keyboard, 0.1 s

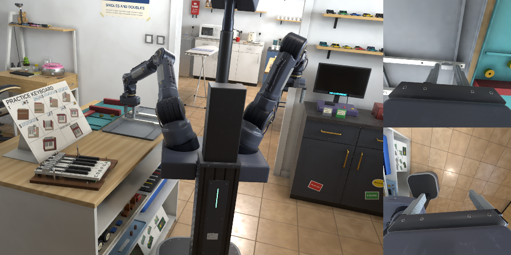R 554 436 1664, 0 100 0, 100 0 6, 110. L -322 655 1860, 0 100 0, -96 0 27, 38. Base. Camera 1544, 3 35 93, 100 -8 0

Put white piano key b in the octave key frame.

-
